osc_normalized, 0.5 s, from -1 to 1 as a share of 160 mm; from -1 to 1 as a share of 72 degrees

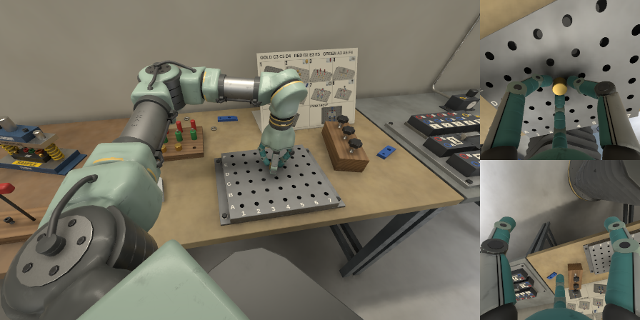R 418 -174 284, 0 0 -100, 0 100 0, 142, tips 0 -82 147, 71 41 147, -71 41 147. L 479 258 45, 0 0 -100, 87 -50 0, 27, tips 0 22 147, 20 -11 147, -17 -10 146. Base. Head 41 43. Camera 88 55 469, 55 48 -68, 66 -75 0

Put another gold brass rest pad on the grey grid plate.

[0.000, 0.000, 0.000, 0.000, 0.000, 0.000, -1.00, 0.000, 0.000, 0.000, 0.000, 0.000, 0.000, 0.000, 0.000, 0.000, -0.030, 0.054, 0.158, 0.006, 0.006, 0.007, 0.58, 0.000, 0.000, 0.000, -0.002, -0.006, 0.000, -0.009, -0.003, 0.006, 0.000, 0.000, 0.000, 0.000, 0.000]
